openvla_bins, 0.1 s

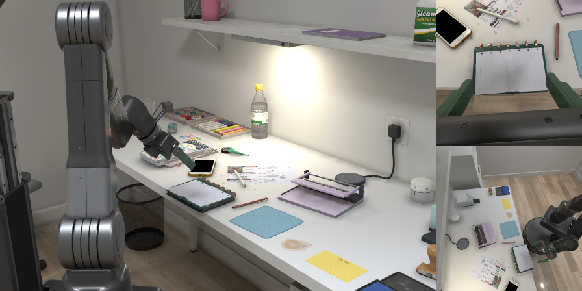R -113 41 1574, 53 56 64, 64 22 -73, 102. Camera 1422, -3 -95 -32

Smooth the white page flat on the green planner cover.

128 127 127 128 128 128 243
